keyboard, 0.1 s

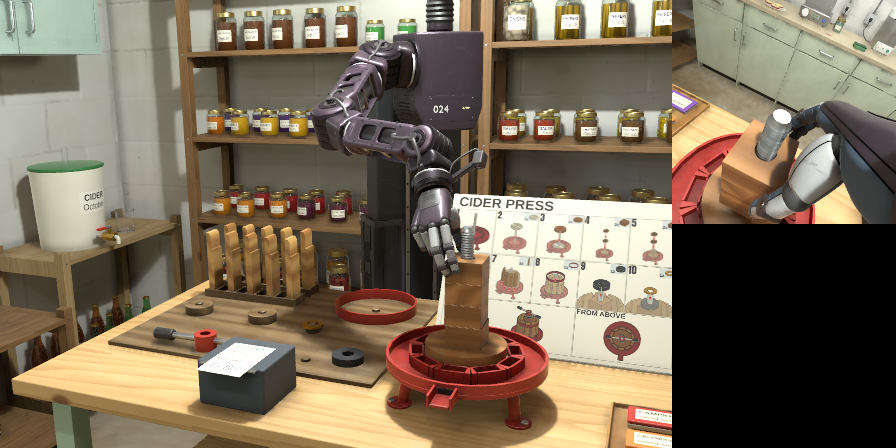R 179 300 1076, 33 94 -13, -39 1 -92, 73, tips 13 -3 104, 20 82 105, 5 82 105, -9 34 50, -19 34 45. Base. Camera 526, 0 22 98, 100 2 0

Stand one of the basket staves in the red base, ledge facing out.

> r3 x6 little 0 -1 2
